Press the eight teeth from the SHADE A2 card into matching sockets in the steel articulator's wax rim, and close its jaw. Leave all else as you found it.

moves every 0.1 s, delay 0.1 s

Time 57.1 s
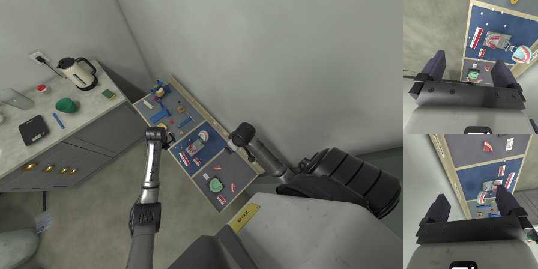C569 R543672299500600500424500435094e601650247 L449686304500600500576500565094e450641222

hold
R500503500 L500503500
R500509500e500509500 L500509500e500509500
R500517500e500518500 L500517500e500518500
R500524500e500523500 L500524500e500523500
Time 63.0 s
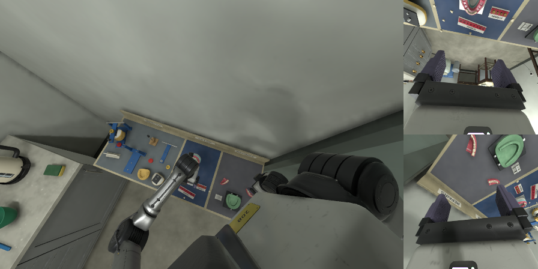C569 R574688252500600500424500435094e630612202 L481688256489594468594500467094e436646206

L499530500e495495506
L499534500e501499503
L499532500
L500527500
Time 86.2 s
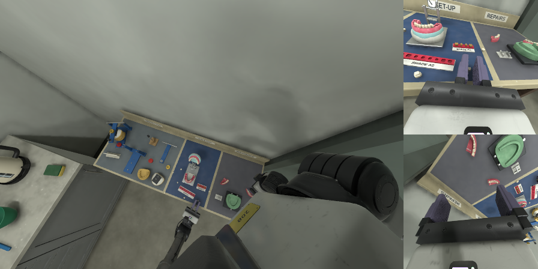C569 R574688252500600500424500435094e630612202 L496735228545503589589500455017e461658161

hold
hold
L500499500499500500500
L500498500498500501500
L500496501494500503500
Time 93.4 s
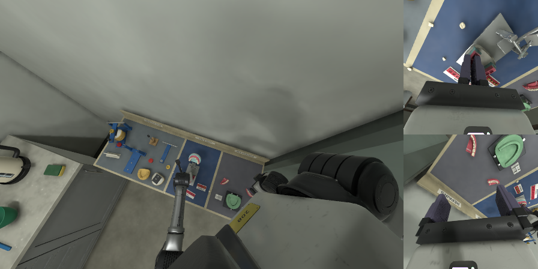C569 R574688252500600500424500435094e630612202 L475729264496599516598500522006e473660179

L500501501501500500511
hold
hold
hold
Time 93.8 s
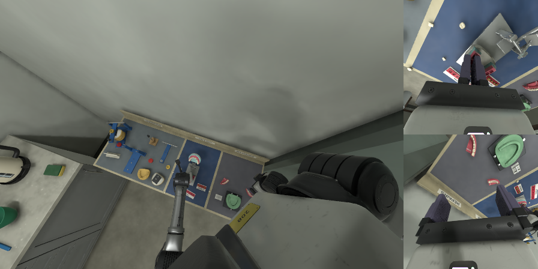C569 R574688252500600500424500435094e630612202 L475729264497599517598500522010e473660179

hold
hold
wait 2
L500494500500504500500
L500489500500509500500
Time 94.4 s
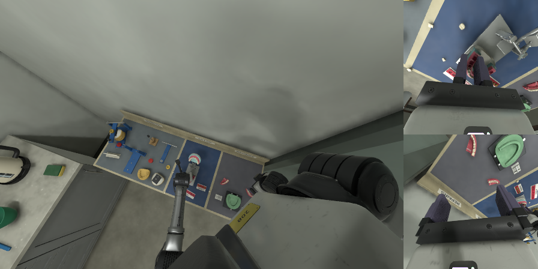C569 R574688252500600500424500435094e630612202 L475729265496598517598500522017e473660179

L499488499501518500500
L498490498501527500500
L498493496501536500500
L497497496501541500500
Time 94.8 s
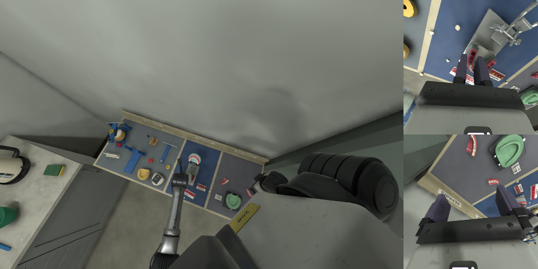C569 R574688252500600500424500435094e630612202 L474725264501598518600500497017e466660177

L497500494501545500500
L497500493501546499500
L496500492501546498500
L495500491501546498500
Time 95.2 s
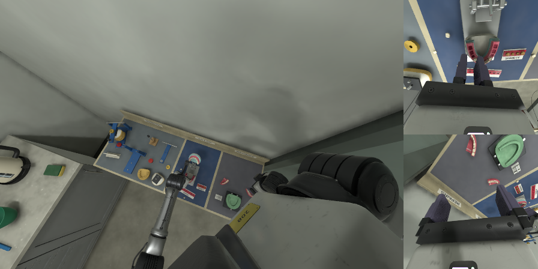C569 R574688252500600500424500435094e630612202 L473724262512598516579500439017e451657178

L494500491501546498500
L493500490500546498500
L492500490500545499500
L491502490500546499500
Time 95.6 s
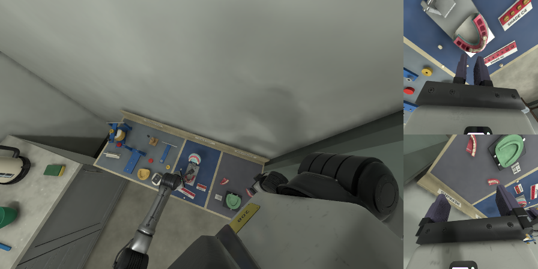C569 R574688252500600500424500435094e630612202 L471724258522597505524500403017e437651182

L490508490500546498500
L489514490499544498500
L490519492499539498500
L491520494499532499500
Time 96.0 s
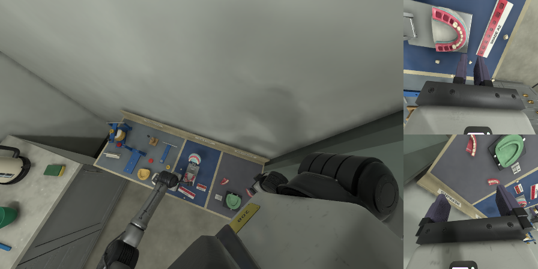C569 R574688252500600500424500435094e630612201 L467727253522597490460500409017e430646190

L493516496500523499500
L496510497500514500500
L498505498500507500500
hold
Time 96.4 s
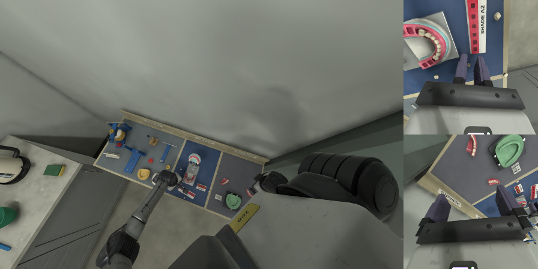C569 R574688252500600500424500435094e630612201 L464734251518597482430500429017e430646196

L500500500
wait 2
L500502501
L500504502
L500508502
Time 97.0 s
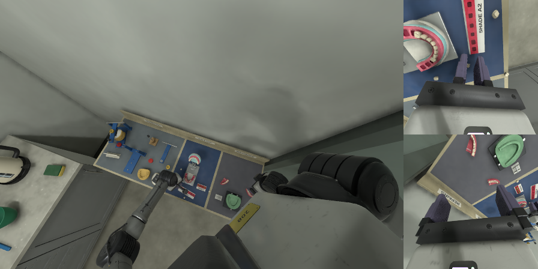C569 R574688252500600500424500435094e630612202 L463735251518597482429500430017e430646196

L500510501
L500508500
L500505500
L500503500
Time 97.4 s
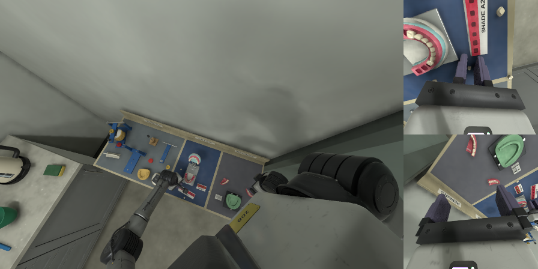C569 R574688252500600500424500435094e630612201 L464738252518597481429500430017e433646198

hold
hold
L500500500500500500483
hold
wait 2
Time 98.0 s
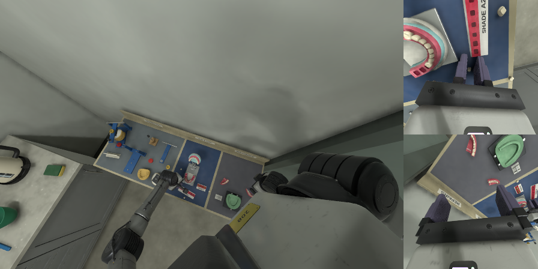C569 R574688252500600500424500435094e630612202 L464739252518597481429500430017e433647198

hold
hold
hold
hold
L503494499500496500500
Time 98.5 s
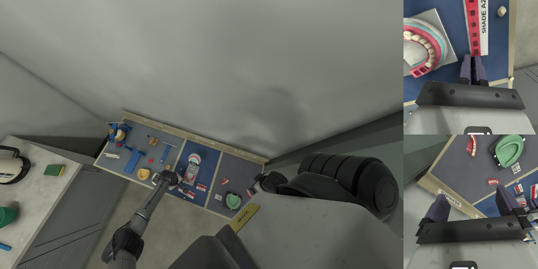C569 R574688252500600500424500435094e630612202 L464739252518597481429500430006e433647198

L507489497500490500500
L513484493500482500500
L520482489500473500500
L527487486500464500500
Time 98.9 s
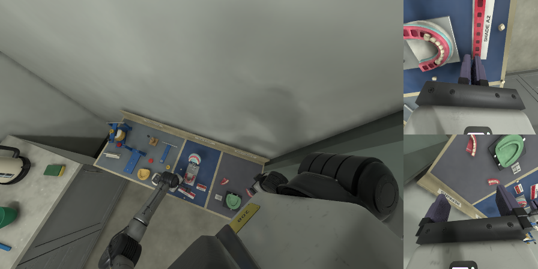C569 R574688253500600500424500435094e630612201 L468734250521597486443500418006e432647193

L530495485500458500500
L532499484500455500500
L531500484500454500500
L529501484500454500500
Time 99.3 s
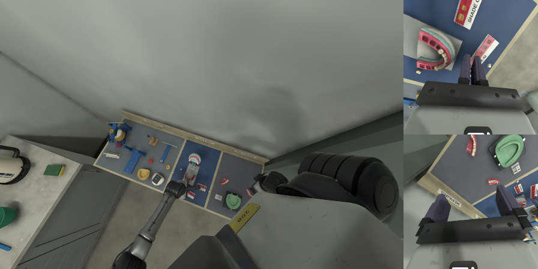C569 R574688252500600500424500435094e630612202 L480731244525597500501500400006e437651178

L527501483501454499500
L527499483503454496500
L525498483506456493500
L520498485512462488500
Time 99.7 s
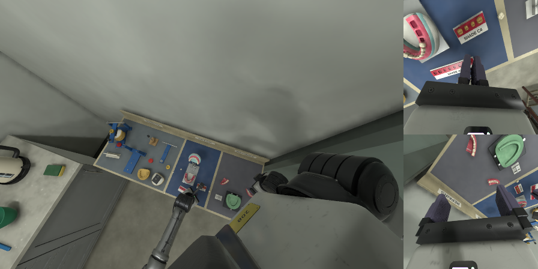C569 R574688252500600500424500435094e630612202 L492731237523595519563500422006e451655160

L515497487518470485500
L508497489524480483500
L505496492529488482500
L501496495531495483500
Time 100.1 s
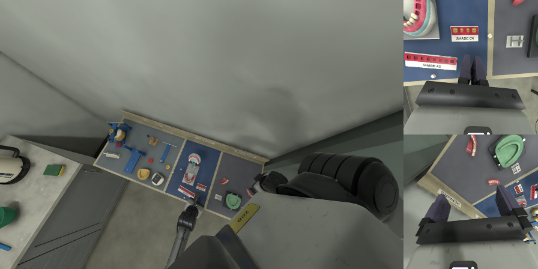C569 R574688252500600500424500435094e630612202 L498730232530579554588500452006e462652142

L498496497530499484500
L495498497530500485500
L494500496529500485500
L496504495527500486500
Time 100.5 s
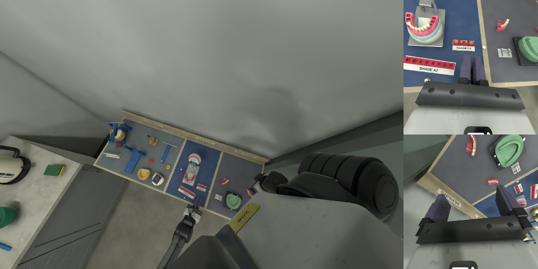C569 R574688253500600500424500435094e630612201 L497729230541540582589500455006e448650144

L498508497524500488500
L499510498518500491500
L500510499511500494500
L499507499505500497500
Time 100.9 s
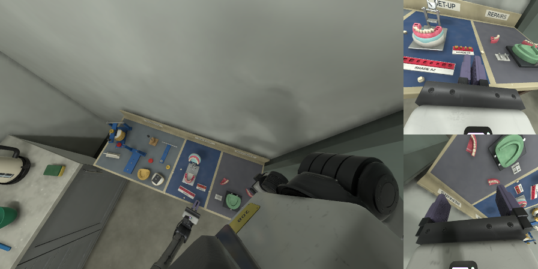C569 R574688253500600500424500435094e630612201 L496732228545507589589500454006e451655158

L499505500502500499500
L499504500
L500504500
L501503500
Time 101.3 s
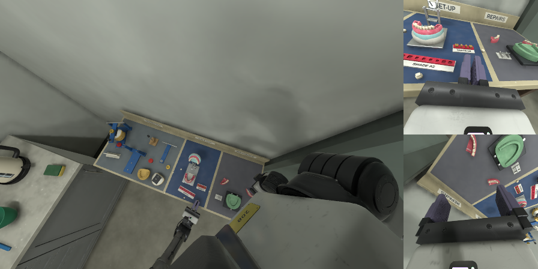C569 R574688252500600500424500435094e630612201 L496734228546504589589500454006e456657163

L500502500500500500511
L500501500
hold
hold
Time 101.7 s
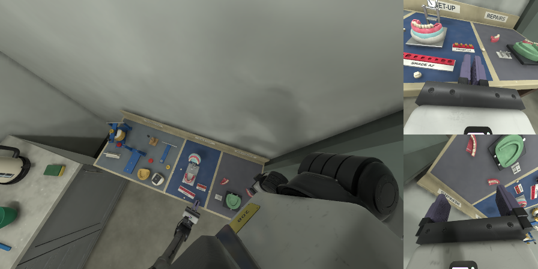C569 R574688252500600500424500435094e630612202 L496735228546503589589500454011e457657164

hold
hold
L500499500499500500500
L500497500498500501500
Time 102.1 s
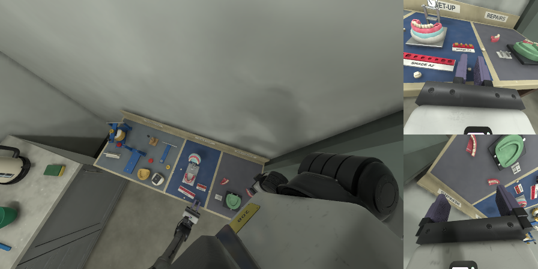C569 R574688252500600500424500435094e630612202 L496735228546504589589500454017e457657164

L500496500494500504500
L500495501489500506500
L501495502482500509500
L501497503476500513500
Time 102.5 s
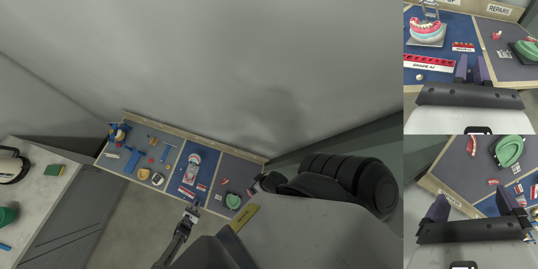C569 R574688252500600500424500435094e630612202 L496733229545517588589500455017e452655158

L502499503473500515500
L503501503472500515500
L504503503471500514500
L503504502471500514500
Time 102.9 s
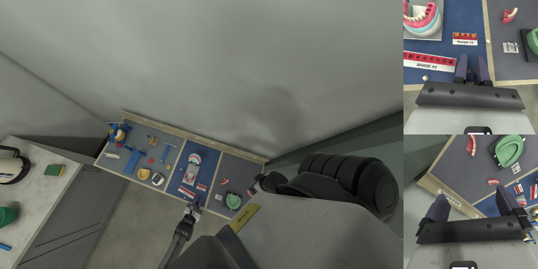C569 R574688252500600500424500435094e630612202 L497733230537557573589501454017e450651145

L501505501470500515500
L500506501469500516500
L499506501470499516500e539510520
L499505502475499514500e526509525
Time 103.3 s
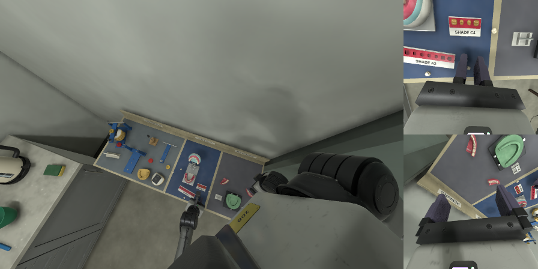C569 R574688252500600500424500435094e630612202 L497735231521589541589500454017e472653141

L500503501480500511500
L501502501487500507500
L501502500492500504500
hold
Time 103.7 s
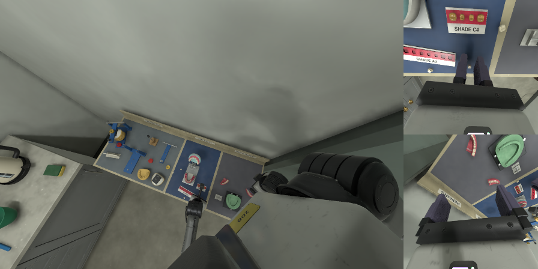C569 R574688253500600500424500435094e630612201 L497736231509598517589500454017e481656150

L500500500
hold
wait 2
L500503500500499500500
L500505500500498500500
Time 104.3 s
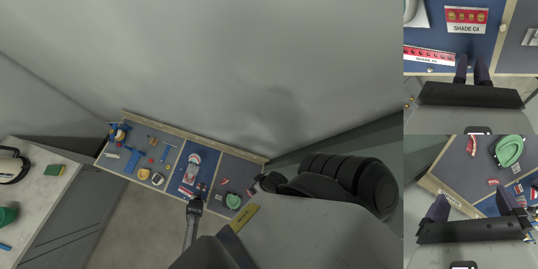C569 R574688252500600500424500435094e630612202 L497736231508599515589500454017e481657151

L500506500
L500505500
L500503500
hold
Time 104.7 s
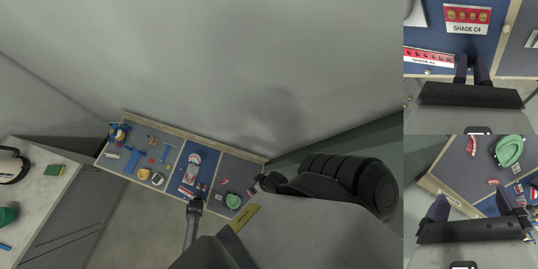C569 R574688252500600500424500435094e630612202 L497739231508599515590500456017e482657152

hold
L500500500500500500483
hold
hold
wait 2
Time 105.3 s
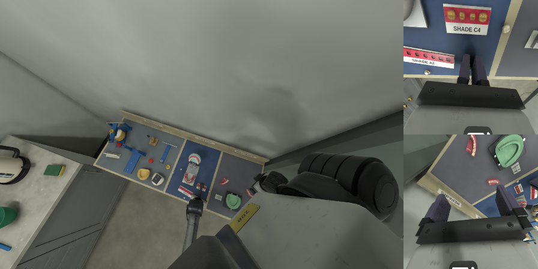C569 R574688252500600500424500435094e630612202 L497739231508599515590500456007e482657152

hold
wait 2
L499496505500501500500
L497490511500503500500
L493481522500505500500
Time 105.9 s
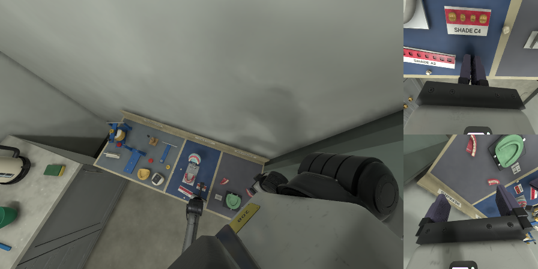C569 R574688252500600500424500435094e630612202 L497738232508599515589500455006e481657152

L490474531500508500500
L487471542500511500500
L485474548500512500500
L486483545500511500500
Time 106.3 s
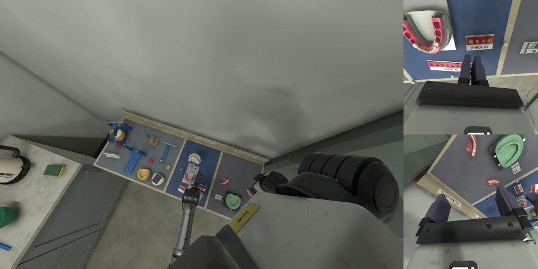C569 R574688252500600500424500435094e630612202 L493727247510599514583500444006e477659160

L489494537500510500500
L492502525500507500500
L495504516500504500500
L498504507
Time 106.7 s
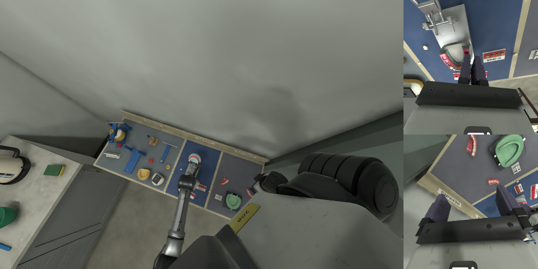C569 R574688253500600500424500435094e630612201 L488725261511599513575500434006e471660175

hold
hold
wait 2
L500502500
L500504500
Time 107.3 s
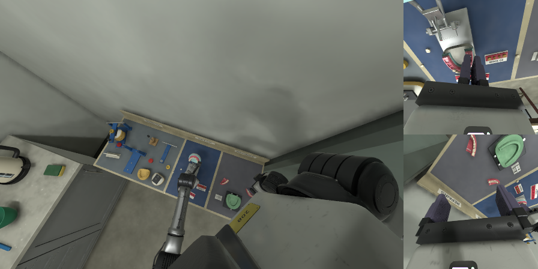C569 R574688252500600500424500435094e630612202 L488725262511599513575500433006e471660177

L500505500
L500506500
L500505500
L500504500
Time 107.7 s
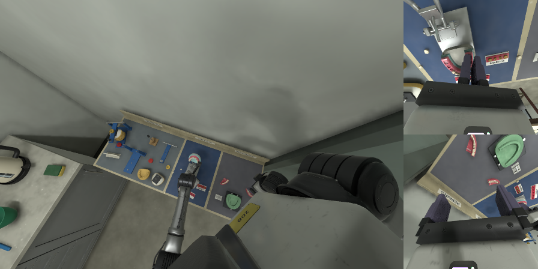C569 R574688252500600500424500435094e630612202 L488727262511599513575500433006e471660178

L500503500
L500503500
L500503500
L500504500
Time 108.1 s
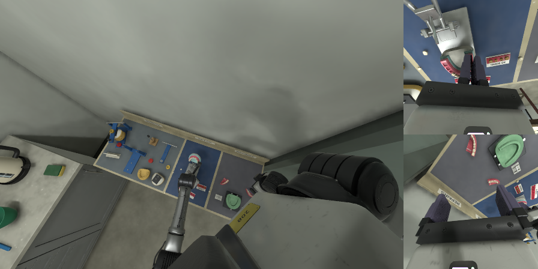C569 R574688252500600500424500435094e630612202 L488729262511599513575500433006e471660178

hold
hold
L500502500
L500501500501500500511
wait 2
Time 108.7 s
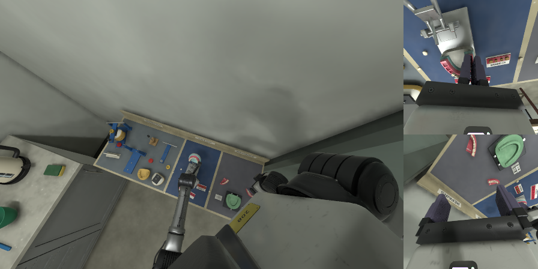C569 R574688252500600500424500435094e630612202 L488729262511599513575500433006e471660179

L500500500
hold
hold
hold
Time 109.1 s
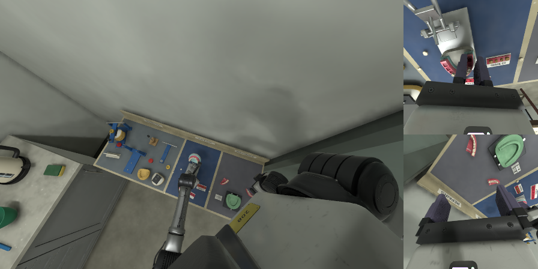C569 R574688252500600500424500435094e630612202 L488729262511599513575501433017e471660178

L500496500
L498490501
L492484506500499500500
L485481513499497500500
L475489522500495500500
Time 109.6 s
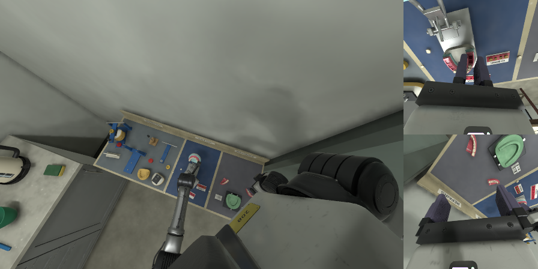C569 R574688252500600500424500435094e630612202 L487725263511599513575501434017e470660178

L468500528500494500500
L466513529500493500500
L469520527500494500500
L478523518500496500500
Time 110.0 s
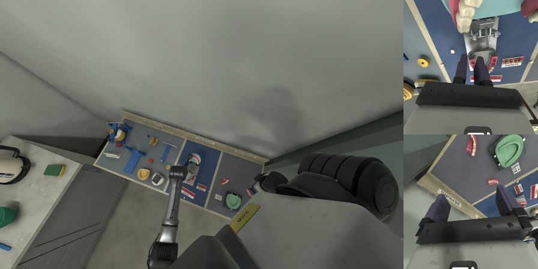C569 R574688253500600500424500435094e630612202 L474725273510599514580500440017e466659188

L486520511500497500500
L494515504
L498509502
hold
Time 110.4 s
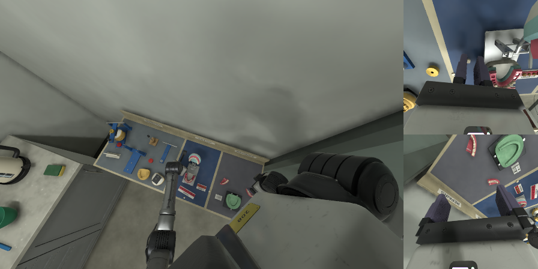C569 R574688252500600500424500435094e630612201 L468733279510599514583500444017e464657196

L500501500
hold
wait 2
L500502500500499500500
L500505501500497500500
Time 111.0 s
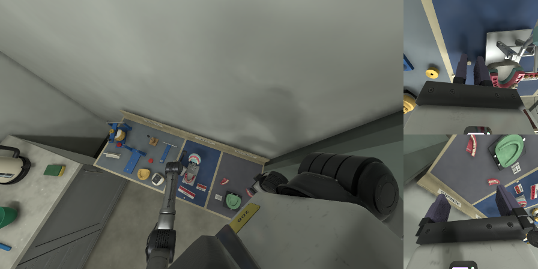C569 R574688252500600500424500435094e630612202 L468734279509599514583500444017e464657197

L500508501
L500509501
L500508500
L500506500
